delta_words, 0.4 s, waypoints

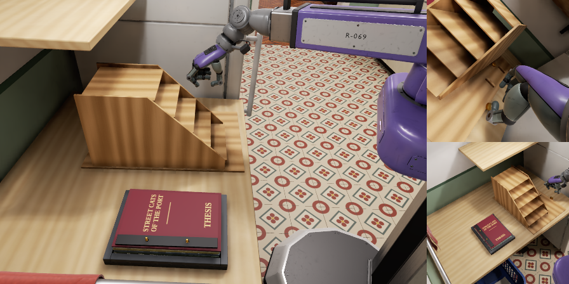R -6 464 872, 0 100 -2, -98 -1 -20, 17, tips 17 22 105, 17 73 105, 7 36 87, -9 31 78, -18 32 70. Base. Camera 576, 3 62 79, 100 -4 0

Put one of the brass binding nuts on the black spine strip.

R left 19 down 74 away 33 tipaway 1 cw 9 open 1t500500500i500500500m500500500r500500499l500500501
